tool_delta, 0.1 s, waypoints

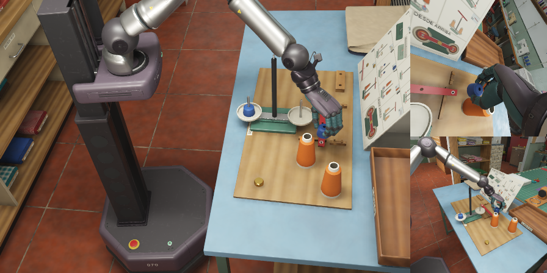R 237 1069 1003, -10 98 -15, 82 0 -57, 30, tips 15 24 124, 21 69 125, 4 68 126, -13 63 122, -28 65 109. Base. Camera 1186, -8 73 68, 99 11 0

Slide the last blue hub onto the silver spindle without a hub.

R552409437505500527486t501513497i500492498m500496499r500501500l500501500 B500500500
